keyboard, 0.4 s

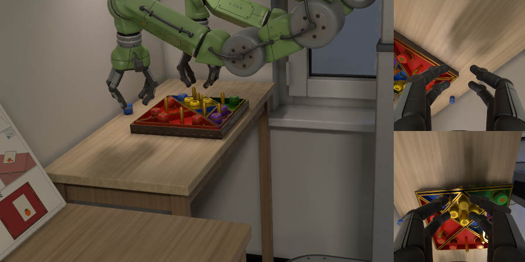R -25 517 1825, -3 100 -2, 92 2 -40, 38, tips 18 -27 146, 18 27 147, -18 27 147, -18 -26 147. L -192 480 1576, -6 98 17, -95 0 -31, 38, tips 18 27 146, 18 -27 146, -18 -26 146, -18 27 147. Base. Camera 1340, -2 34 94, 100 6 0

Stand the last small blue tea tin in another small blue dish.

R> a72 r9 s3 i1 e23 j9 x1 L> d1 f4 s16 x1
